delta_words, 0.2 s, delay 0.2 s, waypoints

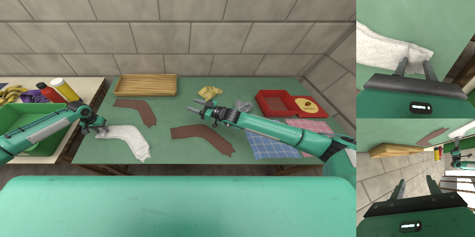R 81 494 447, -84 15 52, -52 1 -85, 59. L -469 646 365, 1 100 -1, -99 1 -11, 46. Base. Head 0 54. Camera 661, 0 81 58, 100 0 0

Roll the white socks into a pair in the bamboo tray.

R down 1 tipaway 0 L right 6 down 2 tipaway 0 close 10 B500501500
